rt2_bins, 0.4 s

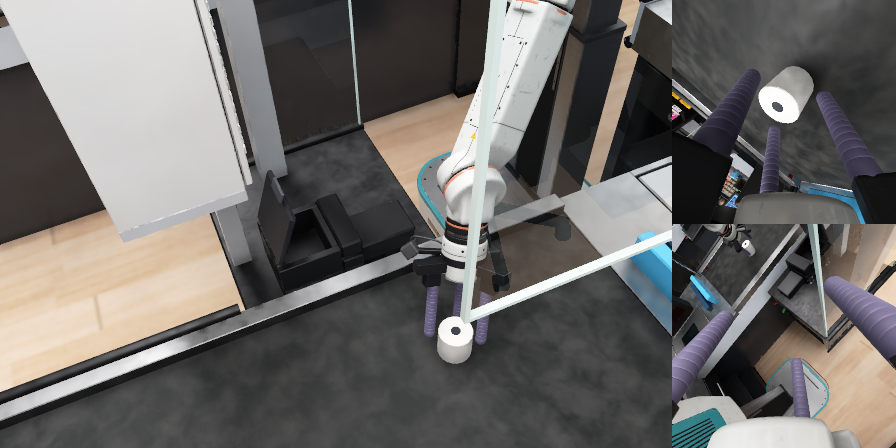R 422 29 347, 37 71 -60, 93 -26 27, 116. L 607 715 56, 26 38 -89, -50 -73 -46, 76. Camera 924 1206 987, -18 -63 -75, -93 37 -9

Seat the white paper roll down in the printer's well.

0 128 128 128 128 128 128 0 130 131 123 124 131 129 88
